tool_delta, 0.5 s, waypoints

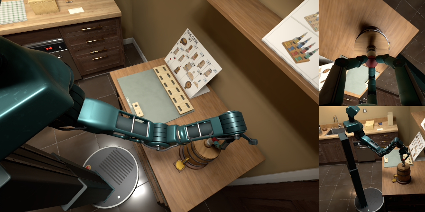R 324 618 206, 0 100 -1, -89 0 -46, 23, tips 0 -21 151, 17 10 151, -17 10 151. Base. Camera 925, 10 86 49, 99 -12 0

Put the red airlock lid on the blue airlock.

R500500503501499500500t500499500i501500500m499500500 B500500500
